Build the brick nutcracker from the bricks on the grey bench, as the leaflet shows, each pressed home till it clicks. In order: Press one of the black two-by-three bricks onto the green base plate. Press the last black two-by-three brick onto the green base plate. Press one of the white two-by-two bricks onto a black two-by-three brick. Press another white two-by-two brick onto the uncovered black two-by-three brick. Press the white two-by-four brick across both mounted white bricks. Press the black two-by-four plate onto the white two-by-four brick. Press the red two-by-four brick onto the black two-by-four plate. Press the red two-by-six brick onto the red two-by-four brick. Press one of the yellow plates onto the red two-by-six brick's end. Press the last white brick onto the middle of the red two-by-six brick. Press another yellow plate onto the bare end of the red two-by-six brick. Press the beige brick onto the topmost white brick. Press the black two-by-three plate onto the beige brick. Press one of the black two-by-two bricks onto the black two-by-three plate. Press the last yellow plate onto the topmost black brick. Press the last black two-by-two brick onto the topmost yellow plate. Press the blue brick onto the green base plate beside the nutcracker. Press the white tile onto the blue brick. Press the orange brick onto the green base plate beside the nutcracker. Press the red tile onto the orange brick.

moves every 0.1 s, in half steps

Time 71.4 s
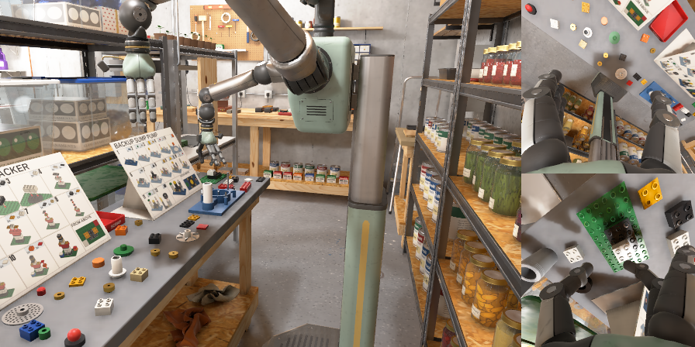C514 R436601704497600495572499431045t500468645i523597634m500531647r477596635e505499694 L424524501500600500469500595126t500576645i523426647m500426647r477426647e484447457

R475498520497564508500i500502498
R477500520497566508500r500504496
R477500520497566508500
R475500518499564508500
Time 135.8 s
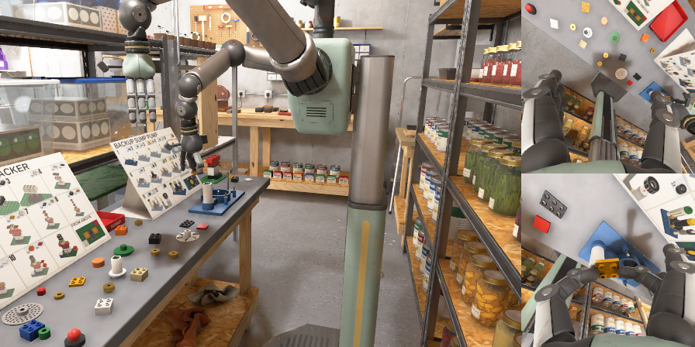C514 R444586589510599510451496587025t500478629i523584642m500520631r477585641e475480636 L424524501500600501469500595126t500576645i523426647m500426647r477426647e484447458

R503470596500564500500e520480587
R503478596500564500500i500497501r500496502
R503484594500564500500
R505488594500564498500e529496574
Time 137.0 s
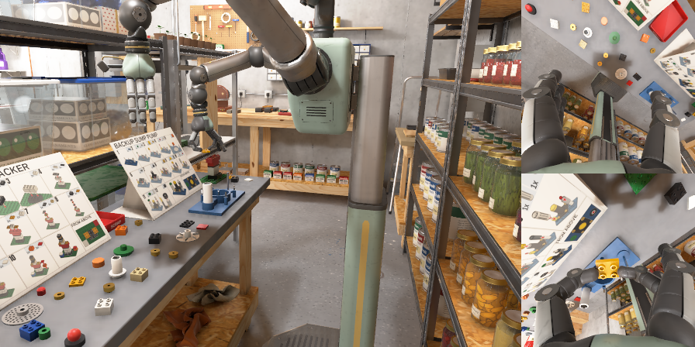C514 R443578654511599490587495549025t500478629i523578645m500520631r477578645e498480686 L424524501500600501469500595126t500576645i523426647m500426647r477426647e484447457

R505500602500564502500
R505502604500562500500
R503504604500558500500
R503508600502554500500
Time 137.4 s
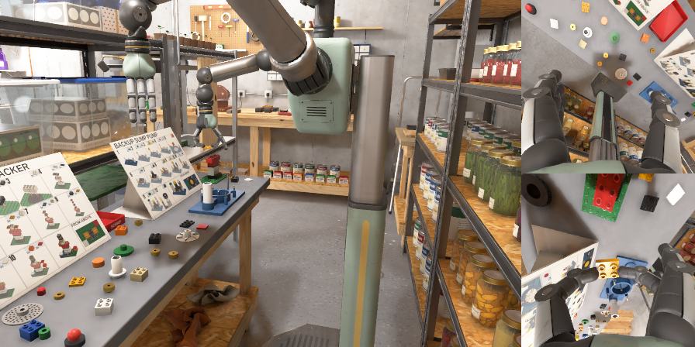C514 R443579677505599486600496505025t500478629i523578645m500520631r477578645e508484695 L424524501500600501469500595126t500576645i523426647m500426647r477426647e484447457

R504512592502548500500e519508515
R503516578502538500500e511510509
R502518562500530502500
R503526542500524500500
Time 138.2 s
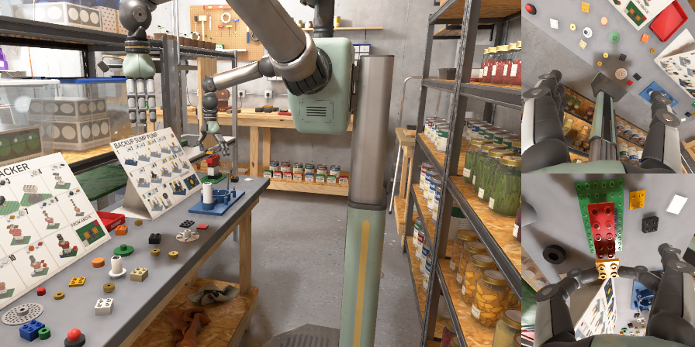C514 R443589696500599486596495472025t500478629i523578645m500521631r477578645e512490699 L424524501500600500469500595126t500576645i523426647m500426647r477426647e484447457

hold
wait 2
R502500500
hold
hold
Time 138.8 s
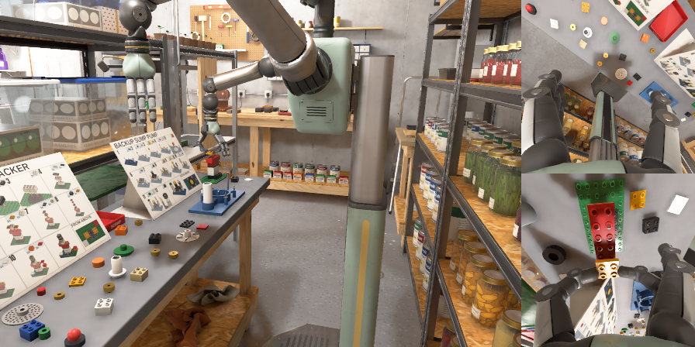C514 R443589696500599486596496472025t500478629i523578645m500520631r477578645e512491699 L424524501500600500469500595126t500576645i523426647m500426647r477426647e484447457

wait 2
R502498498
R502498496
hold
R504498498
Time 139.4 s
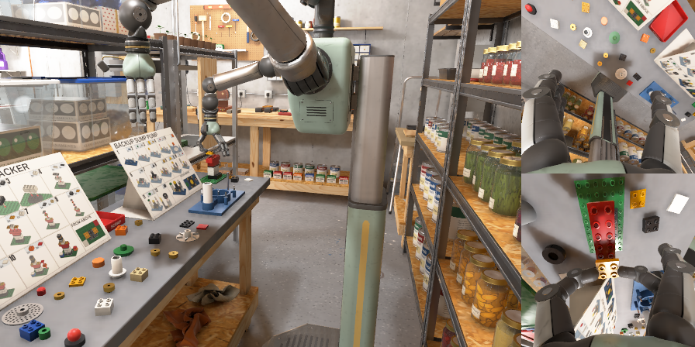C514 R443589695500599486596496472025t500478629i523578645m500520631r477578645e512490699 L424524501500600500469500595126t500576645i523426647m500426647r477426647e484447457

hold
hold
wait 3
R500504502t500511494m500482490
R498512502502502500500t500512494m500481490
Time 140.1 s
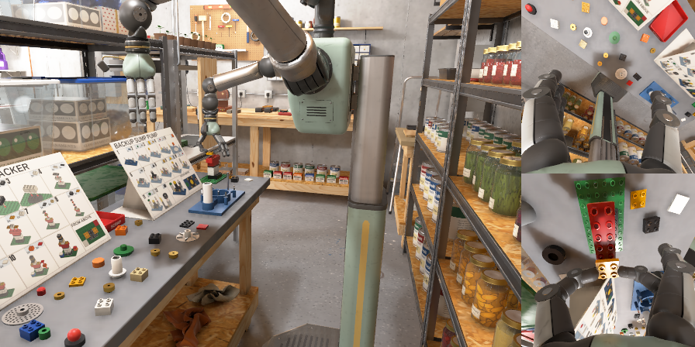C514 R442590696500599486596496471025t500478629i523578645m500520631r477578645e512491699 L424524501500600500469500595126t500576645i523426647m500426647r477426647e484447457

R498516500
R500514500
R502510500
R504508500
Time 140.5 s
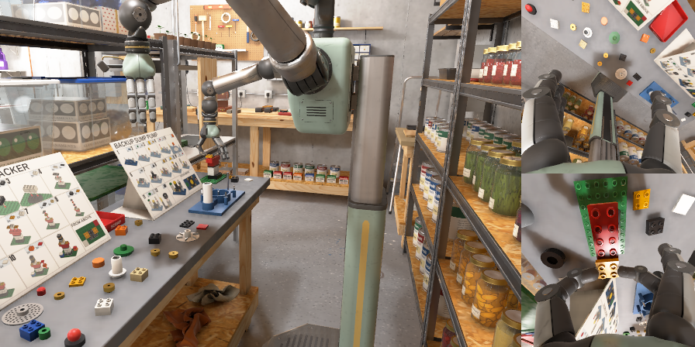C514 R442594696500599487596496471025t500478629i523578645m500520631r477578645e511493698 L424524501500600500469500595126t500576645i523426647m500426647r477426647e484447457

R504508500
R504508500
R506514500
R506522502500500498500
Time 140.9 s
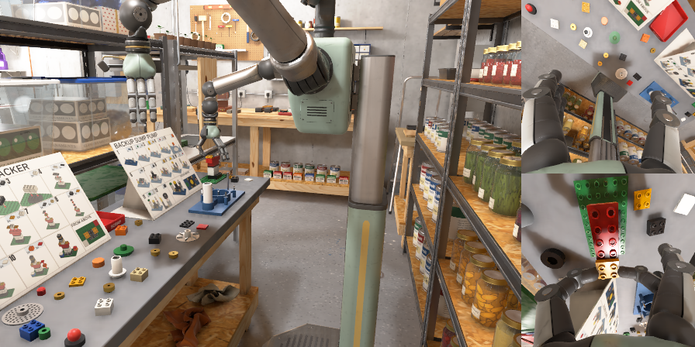C514 R442594696500599487596496471025t500478629i523578645m500521630r477578645e511493698 L425524501500600501469499595126t500576645i523426647m500426647r477426647e484447457

R508526501
R510530503
R510530503500500496500
hold
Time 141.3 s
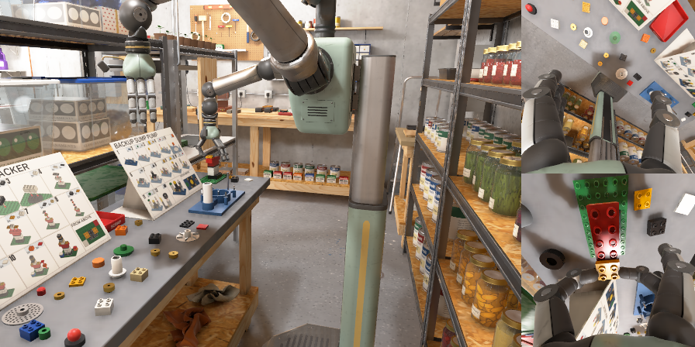C514 R442595696500599487596496471026t500478627i523578645m500521628r477578645e510494697 L425524501500600501469499595126t500576645i523426647m500426647r477426647e484447458

hold
R506510502500500498500
R504496500500500500500t500511497i500499500m500482494
R502494500m500484494
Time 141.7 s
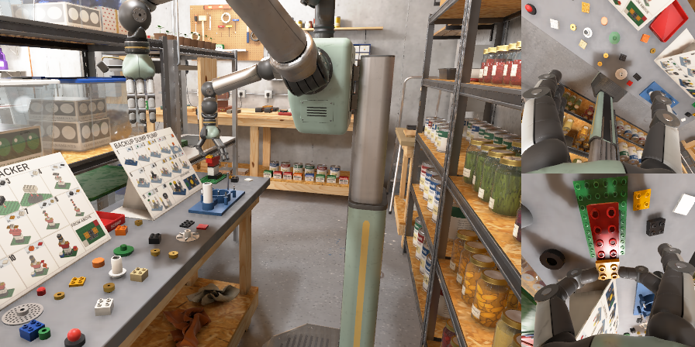C514 R442594696501599487596496471025t500478628i523578645m500521630r477578645e510493698 L424524501500600500469500595126t500576645i523426647m500426647r477426647e484447458

Rt500510496
Rt500509496
R504498498
Rm500485493
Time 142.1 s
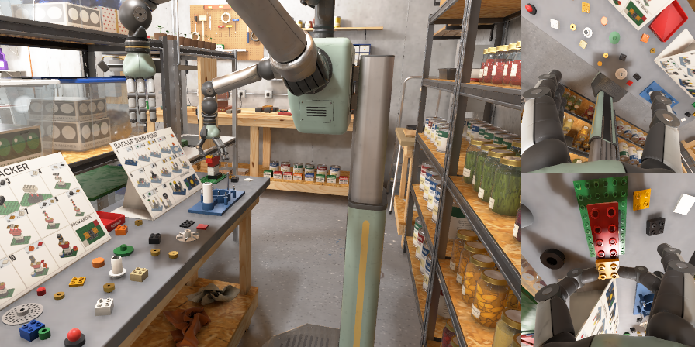C514 R442594696500599487596496471025t500478629i523577645m500521630r477578645e510493698 L424523501500600500469500595126t500576645i523426647m500426647r477426647e484447457

hold
Rm500486494
R502498500
R502496500
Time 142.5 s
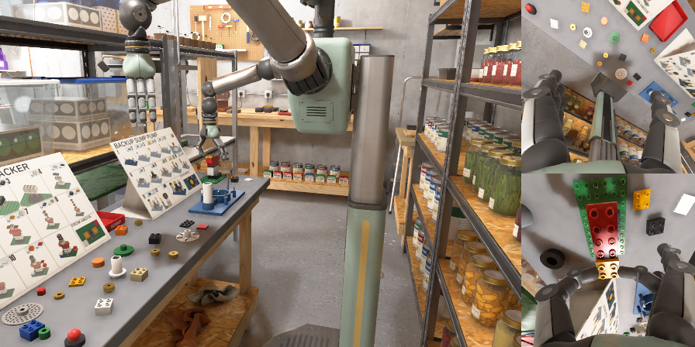C514 R442594696501599487596496471025t500478629i523577645m500521631r477578645e510493698 L424524501500600500469500595126t500576645i523426647m500426647r477426647e484447457

R502494500
hold
R504496498
R506498498502500502500
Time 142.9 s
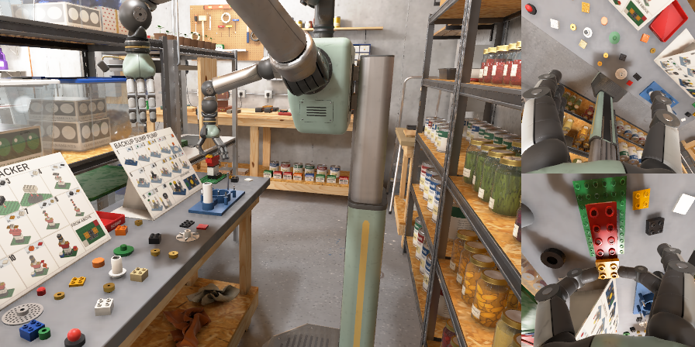C514 R442593696500599487596496471025t500478629i523577645m500521631r477578645e510493698 L424524501500600500469500595126t500576645i523426647m500426647r477426647e484447457

R504498498
hold
hold
hold
R502500500502500504500t500512494i500501500m500482491
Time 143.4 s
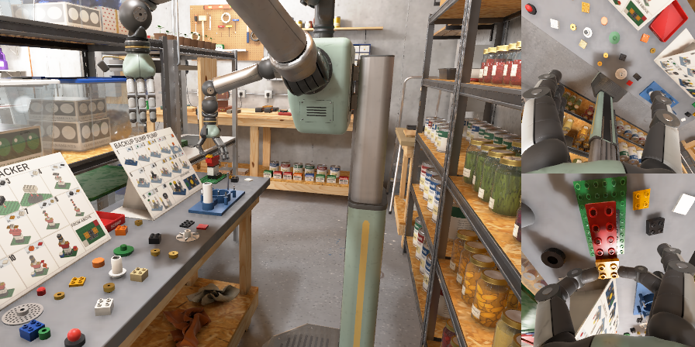C514 R442593695500599488596497471025t500478629i523577645m500521631r477578645e511493698 L424524501500600500469500595126t500576645i523426647m500426647r477426647e484447457

R502500500504500506500t500512493m500481489
hold
R502500500
R502502500
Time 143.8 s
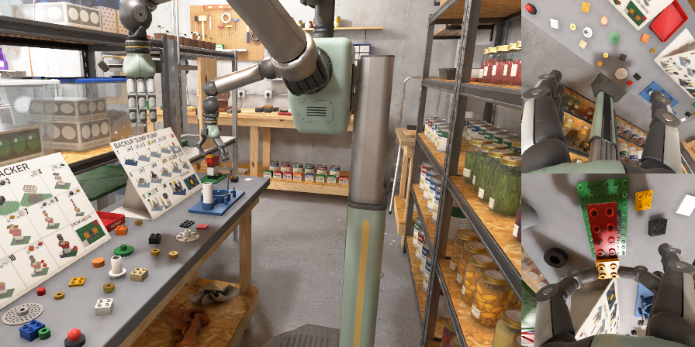C514 R442593696497599490596500471025t500478629i523578645m500520630r477578645e513493699 L424523501500600500469500595126t500576645i523426647m500426647r477426647e484447457

R502504500
R504506500
R504508500
R506514500500500498500
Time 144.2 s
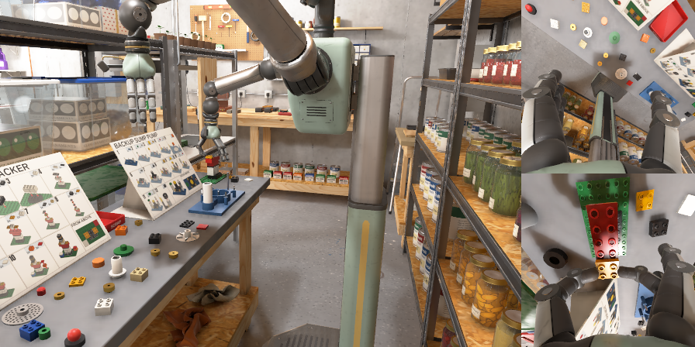C514 R442594696497599490596500471025t500478629i523578645m500520630r477578645e513493699 L424523501500600500469500595126t500576645i523426647m500426647r477426647e484447457

R508522501
R508526501
R510526503500500496500
R510526503t500513495i500499500m500481492
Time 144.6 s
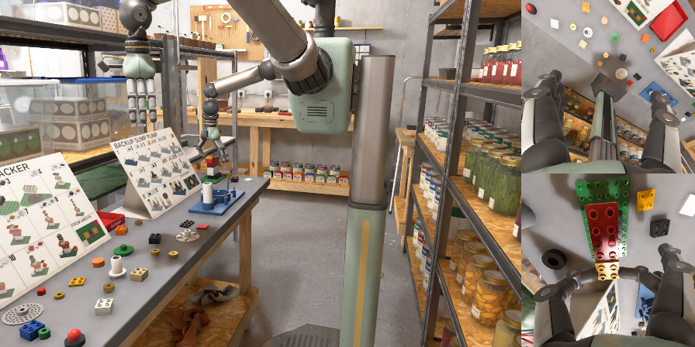C514 R442596696498599489596499471026t500477628i523578645m500521628r477578645e511494699 L425524501500600501469499595126t500576645i523426647m500426647r477426647e484447457

hold
hold
R506510502500500498500t500510497m500485495
R504498500500500500500t500503499m500494499
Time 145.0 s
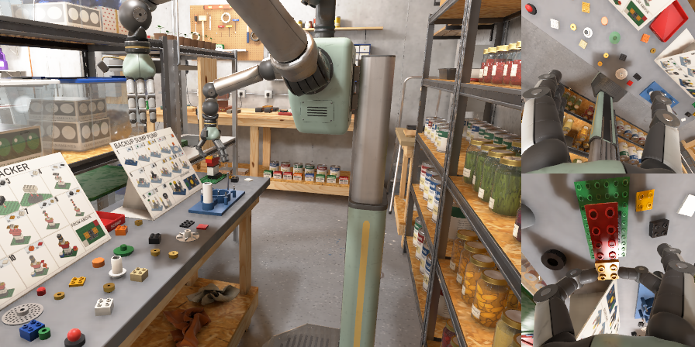C514 R442596696498599490596499471026t500477628i523577645m500521629r477578645e511494699 L424524501500600501469499595126t500576645i523426647m500426647r477426647e484447458

R502496498t500500499m500499500
R502496498t500499499m500501499
Rt500498499
R504494498t500498500m500502500
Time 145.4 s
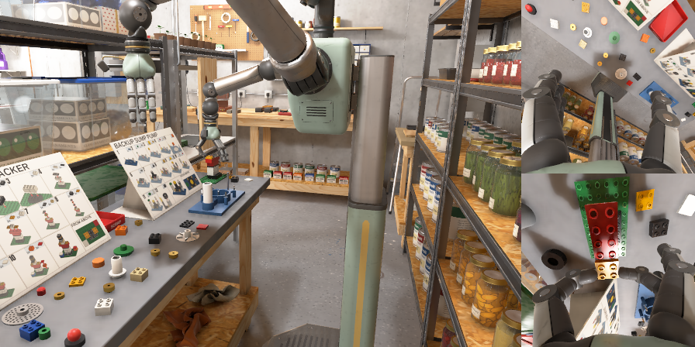C514 R442595695498599489596499471027t500476627i523577645m500521628r477578645e512494699 L424523501500600500469500595126t500576645i523426647m500426647r477426647e484447457

R504484500t500495501i500510495m500505501r500509495
R502474500t500495501i500517491m500506501r500516491
R504464498500502500500i500515492m500505501r500517490
R509458491502504500500t500499501i500513491m500501501r500515490
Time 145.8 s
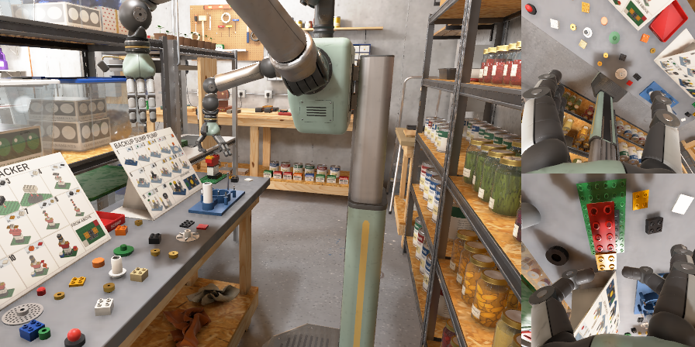C514 R442589695498599490595499470037t500472628i523593637m500527629r477593636e513491700 L424524501500600500469500595126t500576645i523426647m500426647r477426647e484447457

R520458475502510500500t500497501i500510492m500503501r500510492e521474511
R535466455504516500500i500508493m500502501r500507495
R546472441506522498500
R551478432506526498500i500503498r500502498
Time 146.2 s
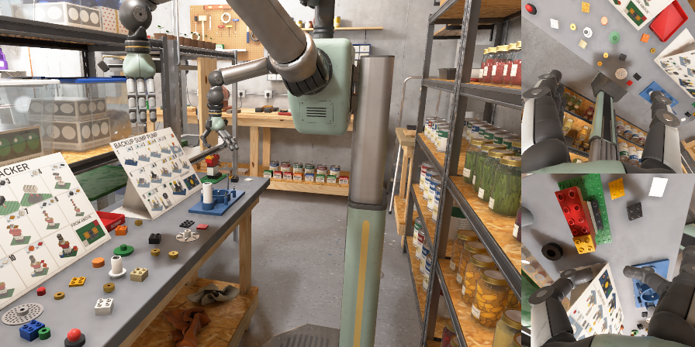C514 R450582685497600494590500457041t500470629i523601630m500528630r477602630e520487703 L424523501500600500469500595126t500576645i523426647m500426647r477426647e484447457

R551482432506526498500e517488507
R552484434506526496500e508478501
R548486440504522496500e502478498
R541488449504518496500e494482494
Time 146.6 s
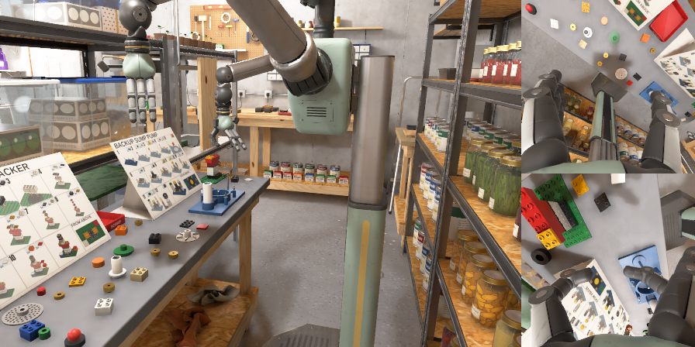C514 R460579673498600498582500443041t500469629i523603629m500528630r477602629e523483704 L424524501500600500469500595126t500576645i523426647m500426647r477426647e484447458

R531490460502514498500e493476492
R526492468500510498500
R520494477500506498500
R513496485
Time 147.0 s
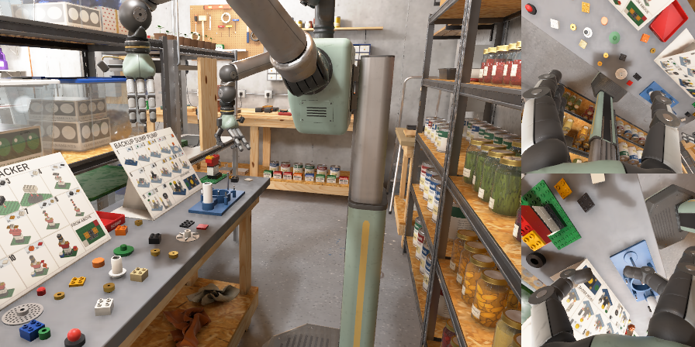C514 R465577665500600500577500436042t500469629i523603629m500528630r477602629e523480704 L424524501500600500469500595126t500576645i523426647m500426647r477426647e484447457

R508498493
hold
R504498500500502500500
hold
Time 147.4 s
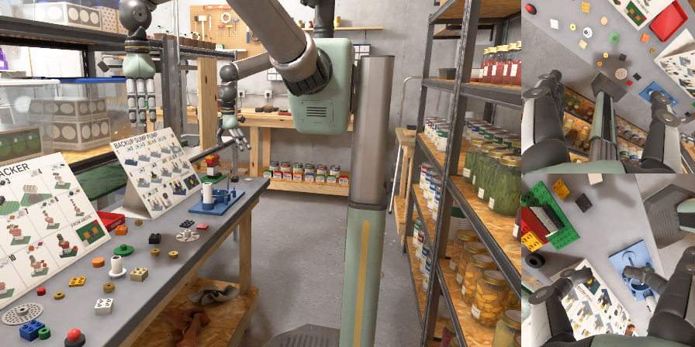C514 R466577665500600500576500435042t500469629i523603629m500528630r477602629e523480704 L424524501500600500469500595126t500576645i523426647m500426647r477426647e484447457

hold
hold
B500503505
B501508515
R500498496 B502514525
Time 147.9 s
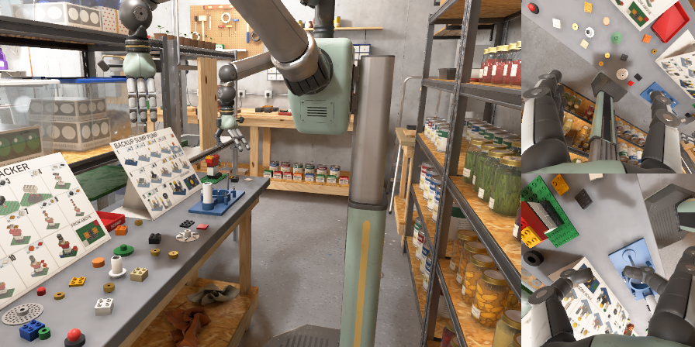C514 R464577662500600499577500437042t500469629i523603629m500528630r477602629e520480701 L425523498500600500467500594126t500576645i523426647m500426647r477426647e486447454

B502520535
B502526545
B503531553
B503535560
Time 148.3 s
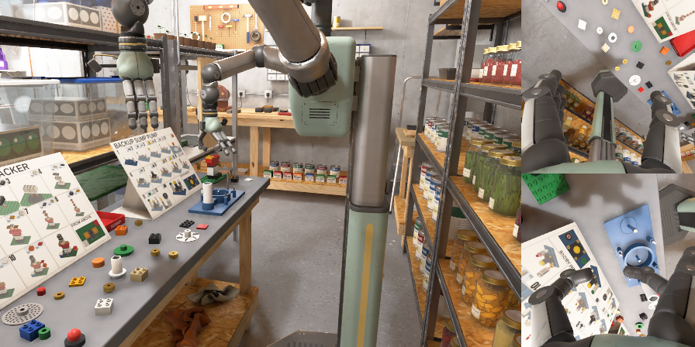C514 R448577637500600500585500448042t500469629i523603629m500528630r477602629e498480684 L432524470500600500455500589126t500576645i523426647m500426647r477426647e497447435

B502538567
R504498498 B502540571
B503543576
B503545578
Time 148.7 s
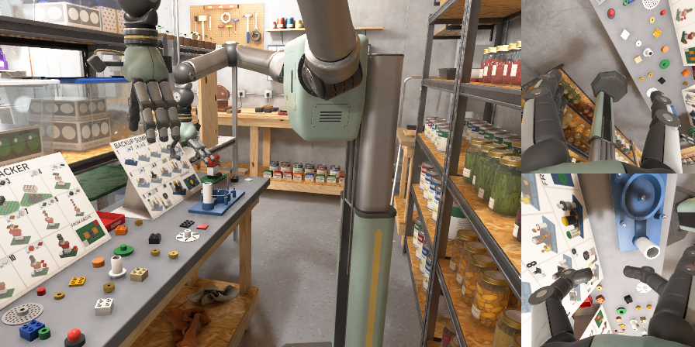C514 R430577594500600499595500467042t500469629i523603629m500528630r477602629e469480650 L451523427500600500436500577126t500576645i523426647m500426647r477426647e522447407

B502545578
B502545578
B503543576
B503541573
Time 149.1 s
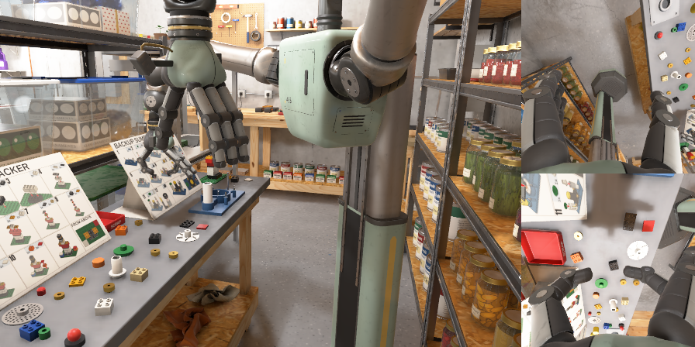C514 R422577542500600500600500491042t500469629i523603629m500528630r477602629e446480607 L482524384500600501420499560126t500576645i523426647m500426647r477426647e556447383

B502538567
B502535561
B503531553
B503525545
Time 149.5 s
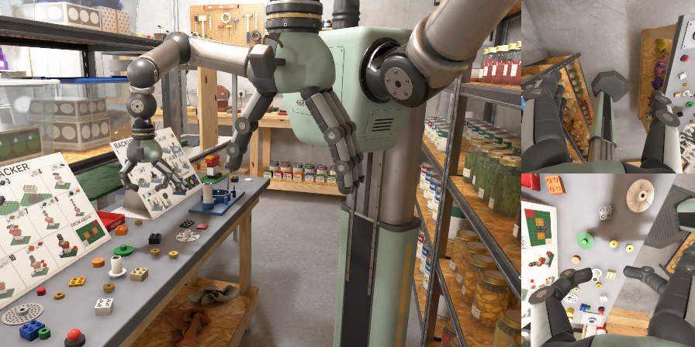C514 R425577501500600500600500510042t500469629i523603629m500528630r477602629e436480569 L513524357499600501410499544126t500576645i523426647m500426647r477426647e586447370

B502520537
B501515526
B501509515
hold
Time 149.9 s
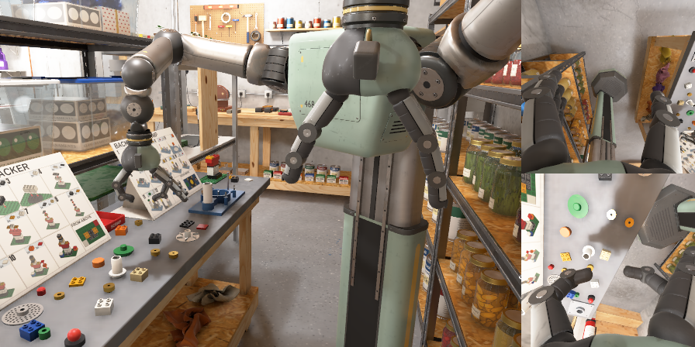C514 R428577483500600500598500518042t500469629i523603629m500528630r477602629e434480552 L529524347499600501407499536126t500576645i523426647m500426647r477426647e600447366

hold
hold
hold
hold
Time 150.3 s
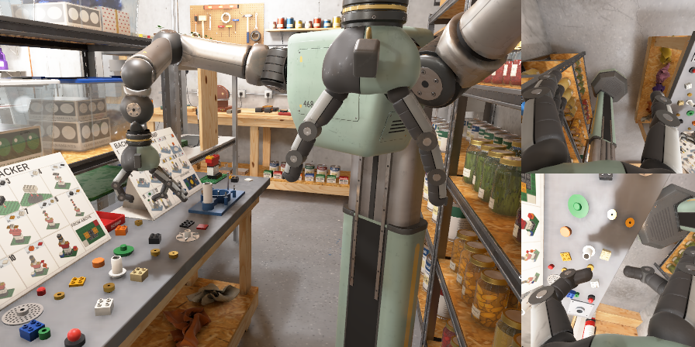C514 R428577483500600500598500518042t500469629i523603629m500528630r477602629e434480552 L528523348500600500407500536126t500576645i523426647m500426647r477426647e600447366

hold
hold
hold
hold
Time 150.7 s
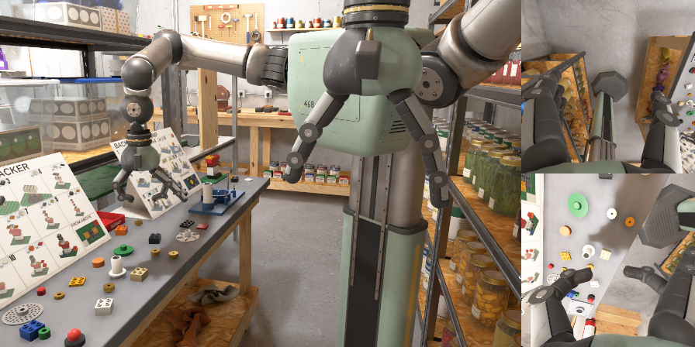C514 R428577483500600500598500518042t500469629i523603629m500528630r477602629e434480552 L528524348500600500407500536126t500576645i523426647m500426647r477426647e600447366

hold
R499506488
R496514472
R493524456
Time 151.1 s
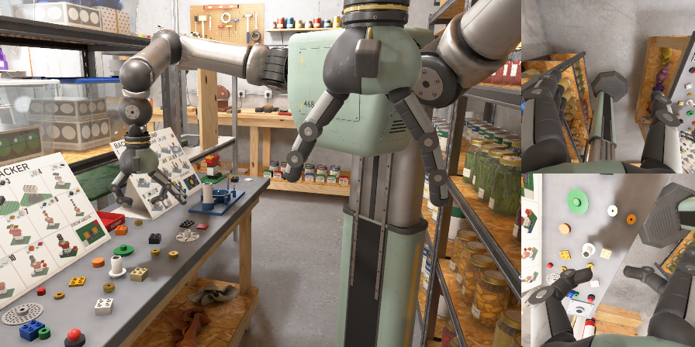C514 R427579480500600500598500518042t500469629i523603629m500528630r477602629e433480548 L528523348500600500407500536126t500576645i523426647m500426647r477426647e600447366

R490532443
R487540427
R484546415
R483552407
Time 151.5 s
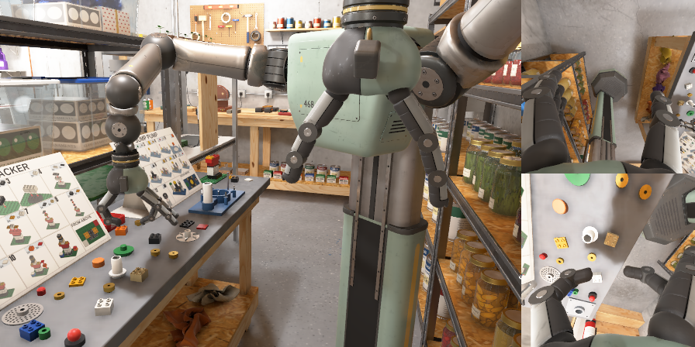C514 R424588464501600500598499518042t500469629i523603629m500528630r477602629e431485531 L528524348500600500407500536126t500576645i523426647m500426647r477426647e600447366

R483554405
R484552411498502502500
R484550419e517534405
R487544433
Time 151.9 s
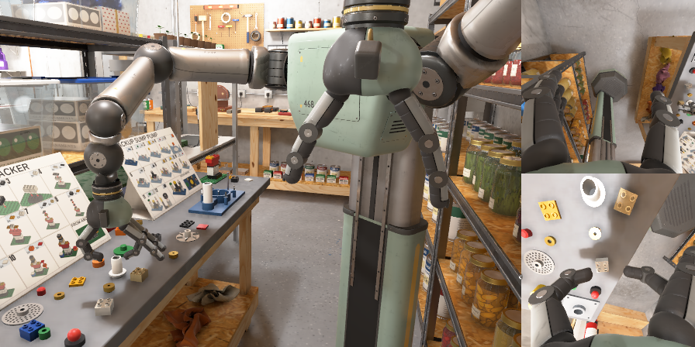C514 R421600444501600500599499517042t500469629i523602629m500528630r477602629e433493509 L528524347500600500407500536126t500576645i523426647m500426647r477426647e600447366

R490540443
R493538462
R494534476
R497526490
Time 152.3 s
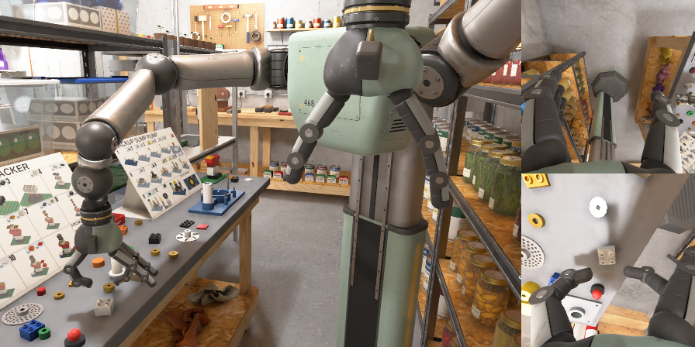C514 R419609434500600500599500517042t500469629i523602629m500528630r477602629e438500497 L528524347500600500407500536126t500576645i523426647m500426647r477426647e600447366

R500518500
R500510504
hold
hold
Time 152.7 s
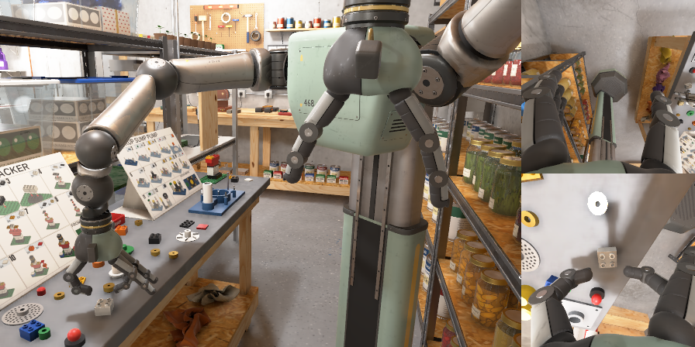C514 R419612434500600500599500517042t500469629i523602629m500528630r477602629e438502496 L528524348500600500407500536126t500576645i523426647m500426647r477426647e600447366

R500500502
hold
hold
hold
R500506506
